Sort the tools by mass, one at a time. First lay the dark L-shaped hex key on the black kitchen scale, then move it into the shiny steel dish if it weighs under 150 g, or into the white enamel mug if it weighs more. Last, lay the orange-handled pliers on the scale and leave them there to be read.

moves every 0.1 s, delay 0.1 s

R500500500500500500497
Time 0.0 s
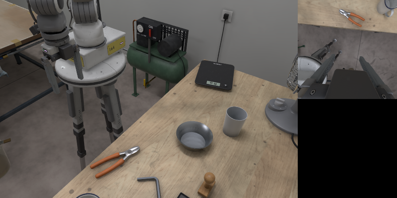C541 R437616394500600500440500420080e436508467

R505502496500502500500
R513505490500505500495
R524509481500508500500
R534513473499511499495
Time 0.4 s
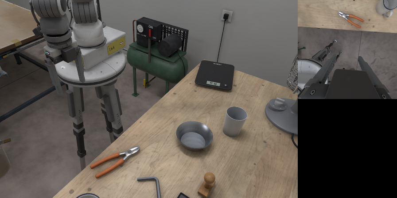C541 R440617391500600500436500423072e437509465

R540516468499514499500
R542516466499515499494
R543516466499515499500
R544516465499515499494
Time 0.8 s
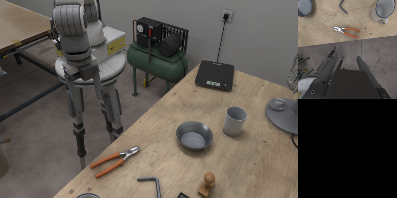C541 R456623378501600499423500437061e444515453

R543516465499515499500
R543517465499515499495
R543517465498515500500
R543517466498515500494
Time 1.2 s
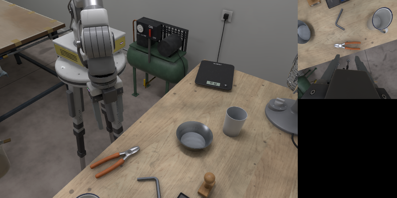C541 R473630363501600498411500454050e454526440

R543516465498515499500
R542516465499515499495
R542518465499515499500
R542521466498515500497
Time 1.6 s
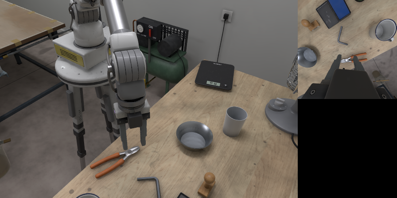C541 R490636349501600497403500474039e465542429

R537527470498513499500
R529536477499510499500
R517537485499506499500
R508532493
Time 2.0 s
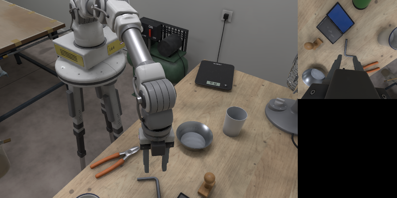C541 R504649338500600496400500491036e472566420

R502520497
R500510500
R500504500
hold
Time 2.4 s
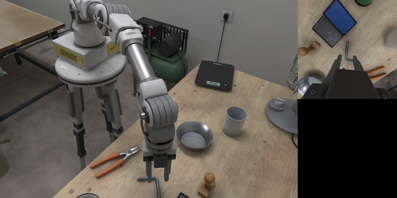C541 R505657337501600495400500492036e473574418

hold
R500510500
R500521500
R501532501
R501533500
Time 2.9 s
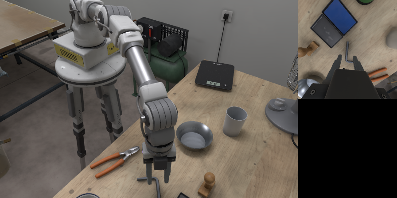C541 R505661337501600495400500492036e473576417

R501528500500499500500
R501519500
R501510500
R500503500
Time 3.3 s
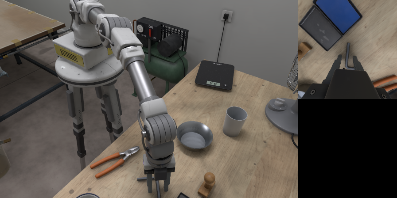C541 R505672337501600495400500491036e474583416

hold
hold
R500501500500500500464
hold
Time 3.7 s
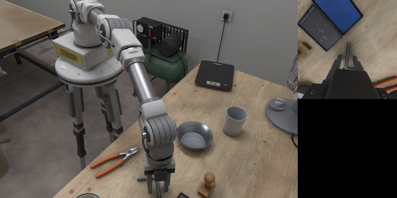C541 R505672337501600495400500491036e474583416

hold
hold
hold
hold
R500489500
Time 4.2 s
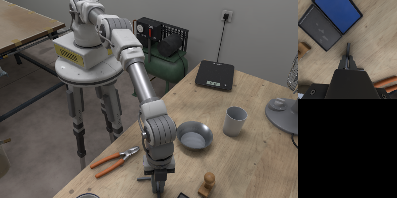C541 R505672337501600495400500491010e474583416

R501476501
R503460504
R506454511
R513458525500499501500
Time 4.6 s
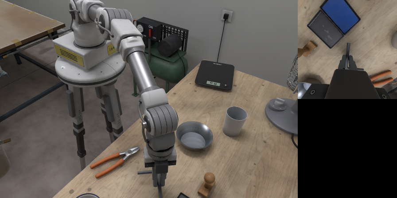C541 R506662338501600495400500491010e474577417

R519470538
R524484548500498500500
R525493551
R526499552
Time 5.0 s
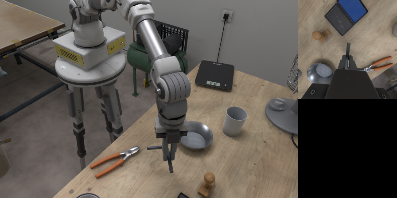C541 R514651354501600494401500489010e479557427

R527500551501499501500
R526500551501498501500
R526499551500498500500
R526499551500498500500
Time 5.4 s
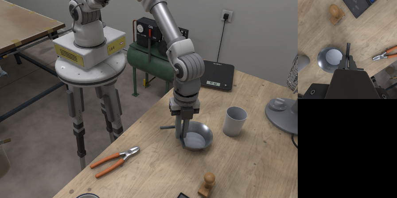C541 R525651375500600495401500487010e485546440

R526500551
R527500552501498500500
R527500552
R527499552
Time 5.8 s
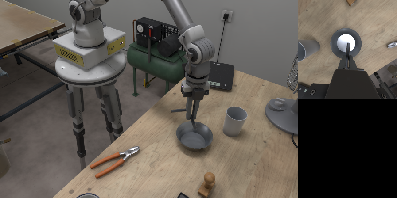C541 R537651395501600495401500485010e490540451

R526500551500499500500
R526500551500498500500
R526500551500498500500
R527500552501498500500
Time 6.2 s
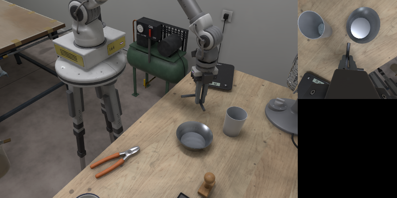C541 R548651416501600495401500483010e494537463

R527499551501498500500
R527500552
R526500551500498500500
R526500552
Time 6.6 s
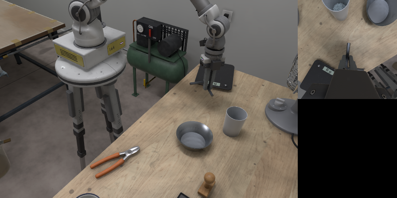C541 R559651437501600495402500481010e499537474

R526499551500498500500
R526500552
R527500551500499500500
R527500552500498500500
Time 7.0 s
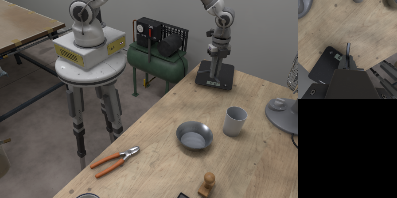C541 R570651457501600495402500478010e503539485

R527500552
R526500551
R525503550500499500500
R523514546500498499500
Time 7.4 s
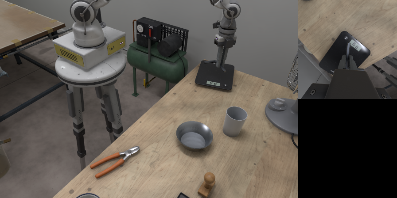C541 R581651478501600495403500477010e508544495

R521525540
R513532525501499500500
R506531512
R502525503
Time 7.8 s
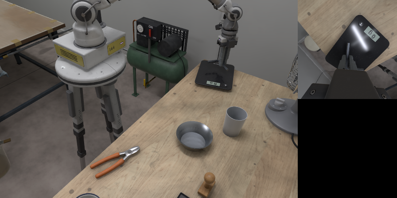C541 R588661492501600495403499475010e513555502

R501517501
R500509500
hold
hold
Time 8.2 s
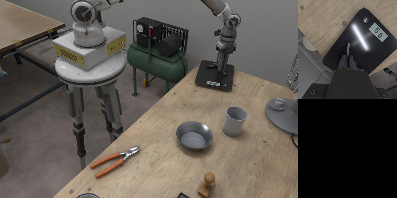C541 R589668492501600495403500475010e515559503

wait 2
R500500499499500500526
hold
R500500500500500500500
hold
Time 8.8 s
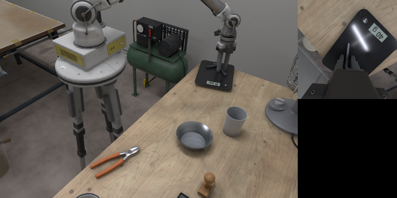C541 R589668492501600495403500475030e515559503

hold
hold
R500497500
R500490500
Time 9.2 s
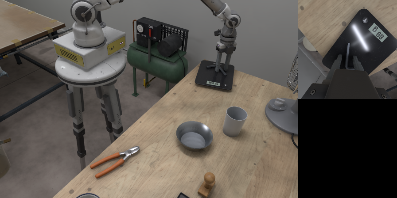C541 R589668492501600495403500475036e515559503

R500483500
R500477500
R500477500
R500480500
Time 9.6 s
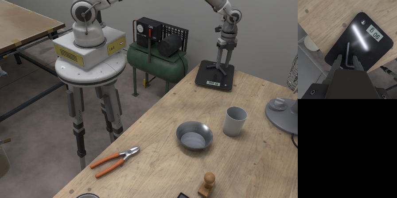C541 R589662492501600495403500475036e514556503

R500486500
R500492500
R500496500
hold
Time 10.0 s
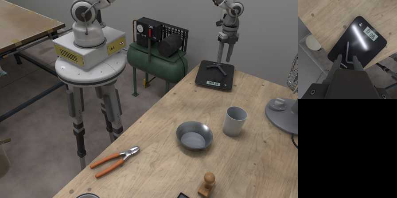C541 R589655492501600495403500475036e512553503

hold
hold
R500509500
R500518500
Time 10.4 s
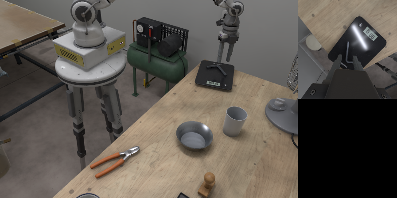C541 R589655492501600495403500475036e512552503

R500525500
R500526500
R500522500
R500516500
